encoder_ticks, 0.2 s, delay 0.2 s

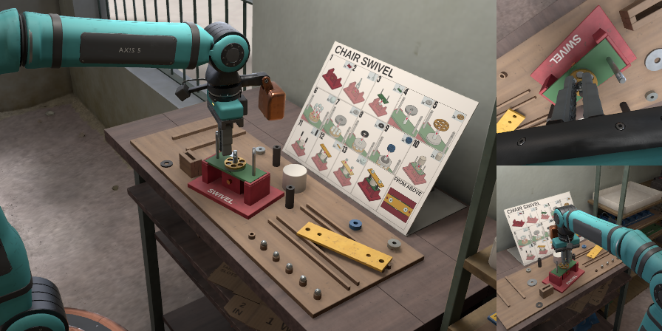R joints 17 -13 114 0 79 7, 499 -133 129, 0 0 -100, 40 92 0, 10. Camera -212 -989 757, 57 63 -52, 74 -67 0
2240,1897,3342,2049,2951,2125,10

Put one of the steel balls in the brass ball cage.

2239,1898,3348,2047,2944,2130,7
